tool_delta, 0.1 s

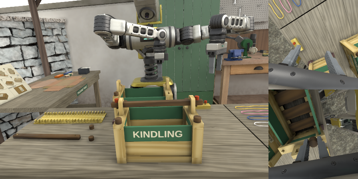R 129 214 937, 0 100 0, 18 0 98, 22. L 370 176 803, 0 100 0, -73 0 -68, 67. Base. Camera 433, -2 30 95, 100 7 0

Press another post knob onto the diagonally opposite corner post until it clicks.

R472521518499499492490 L500500500500500500500 B500500500
